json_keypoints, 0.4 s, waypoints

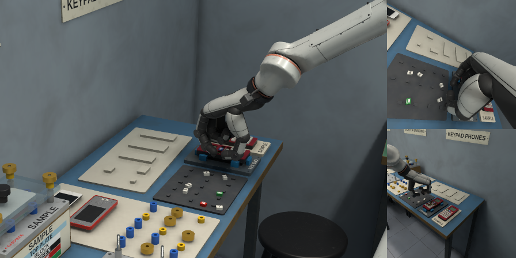R 586 -2 54, 1 0 -100, 98 -21 1, 3, tips 25 49 155, 26 84 157, 9 62 105, -14 57 94, -30 55 84. Base. Camera 41 1292 705, 40 -83 -38, -89 -45 5
{"arm": {"points": [584.8, -2.5, 173.5, 574.8, 0.0, 53.4, 597.0, -4.8, 53.6], "thumb": [24.5, 48.9, 154.5], "index": [26.2, 84.3, 156.9], "middle": [8.5, 61.7, 105.0], "ring": [-13.7, 57.4, 94.0], "little": [-30.2, 55.2, 84.3]}, "base": [0.0, 0.0, 0.000]}

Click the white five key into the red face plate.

{"arm": {"points": [609.8, 71.3, 158.7, 600.0, 75.9, 38.7, 621.6, 68.3, 38.8], "thumb": [24.6, 49.0, 154.5], "index": [26.1, 84.1, 156.8], "middle": [8.8, 62.0, 105.5], "ring": [-13.7, 57.5, 94.0], "little": [-29.9, 55.1, 84.3]}, "base": [0.1, -0.1, 0.000]}
